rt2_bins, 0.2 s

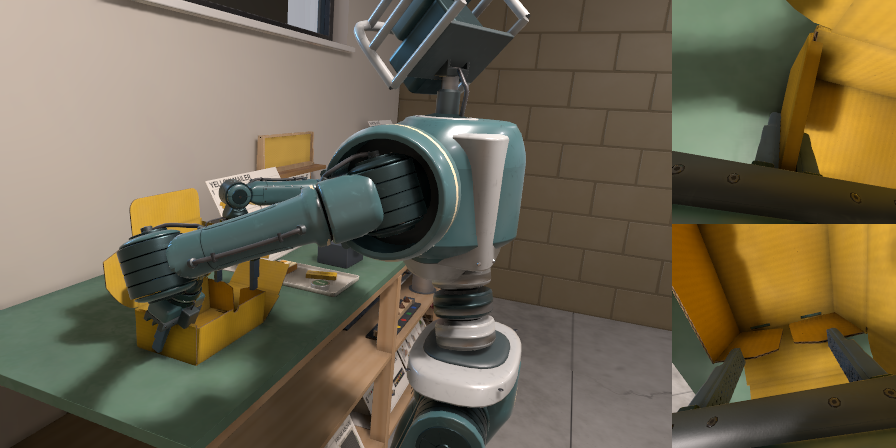R 511 -108 93, 0 -1 -100, 100 -3 0, 91. L 533 118 25, 40 -1 -91, -2 -100 0, 10. Base. Camera -160 870 526, 38 -89 -24, -91 -40 5

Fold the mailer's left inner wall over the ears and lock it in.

0 128 128 128 128 128 128 44 128 128 128 128 128 128 236 128 128 128
